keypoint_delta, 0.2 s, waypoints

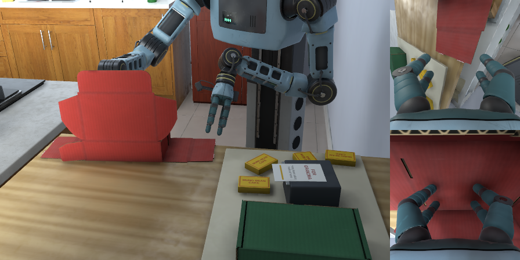R -255 594 1136, -1 98 -20, 100 -1 -10, 64, tips 18 -40 131, 19 40 132, -19 40 131, -19 -40 131. L 44 562 1175, -24 74 -63, -8 63 77, 88, tips 19 52 132, 19 -52 131, -19 -52 131, -19 52 131. Base. Camera 616, -2 44 90, 100 3 0

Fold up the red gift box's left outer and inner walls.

R501511502494500498503501498t500500501i500504501m500500500r500500500 L499526492500504506500499498t500500500i500500500m500500500r500500500 B500500500
